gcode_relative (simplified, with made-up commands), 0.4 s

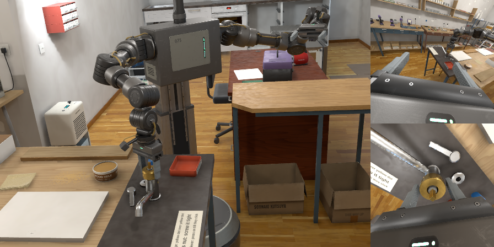R 600 -468 104, 0 0 -100, -96 -28 0, 65. L 534 344 450, 44 -88 -17, -90 -44 -4, 110. Base. Camera 1802 -944 800, -82 43 -37, 49 87 -8

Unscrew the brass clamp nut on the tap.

T1 G91 G1 X-0.3 Y0.1 Z-0.2 A-0.2 B0.1 C-46.2 S65.4
